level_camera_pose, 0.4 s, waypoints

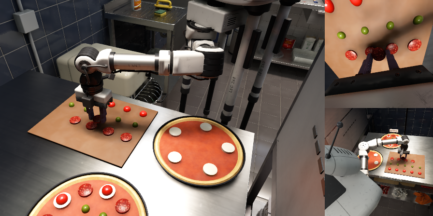R -205 554 619, -1 100 0, 95 1 -32, 38. Base. Camera 614, 3 63 78, 100 -4 0
R449638405499600500595501468038 B500500500

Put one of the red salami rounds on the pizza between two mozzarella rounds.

R485639392500600500595500468038
